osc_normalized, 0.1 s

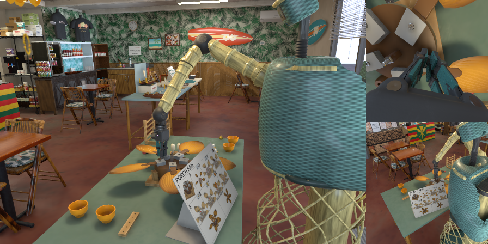R 724 -176 893, 0 1 -100, 84 -54 -1, 9. Base. Camera 266 1191 1491, 22 -94 -27, -97 -23 -2

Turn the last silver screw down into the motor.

[0.006, -0.016, 0.000, -0.010, 0.008, -0.329, 1.00, 0.000, 0.000, 0.000]
